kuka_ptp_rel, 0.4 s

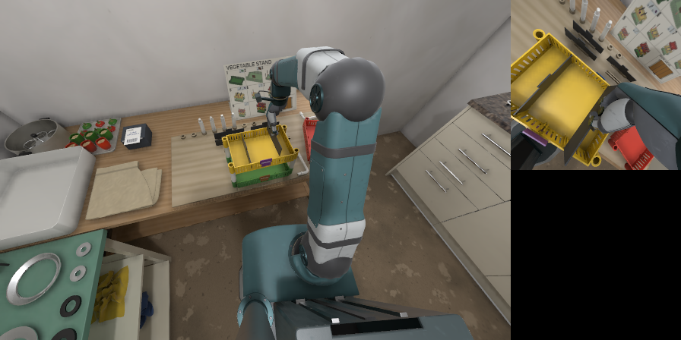R joints -5 25 94 63 -3, 518 58 226, -63 -9 -77, 76 11 -64, 0, tips 20 54 115, 21 42 64, 5 42 113. Torso joints 648. Base. Head -4 58. Camera 9 169 766, 53 -3 -84, -6 -100 0

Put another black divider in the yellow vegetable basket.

PTP_REL {A1 -0.05, A2 -0.74, A3 2.34, A4 -3.16, A5 -0.04}
